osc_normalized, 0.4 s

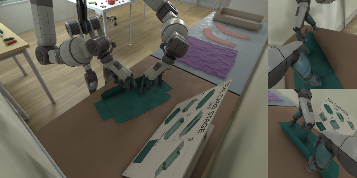R 649 -89 39, 7 3 -100, 95 31 7, 25, tips 25 27 132, 25 90 135, 8 54 93. L 709 49 17, 2 3 -100, 4 100 3, 80, tips 23 7 153, 21 -131 152, 9 -54 93. Base. Camera 1136 -378 596, -57 41 -71, 57 82 2

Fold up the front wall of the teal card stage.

[0.174, -0.046, -0.097, -0.003, 0.018, 0.010, 0.60, 0.000, 0.000, 0.000, 0.000, 0.000, 0.000, 0.000, 0.000, 0.000, 0.000, 0.000, 0.000, 0.000, 0.000, 0.000, -0.09, -0.008, -0.001, -0.003, 0.000, 0.000, 0.000, 0.000, 0.000, 0.000, 0.000, 0.000, 0.000]
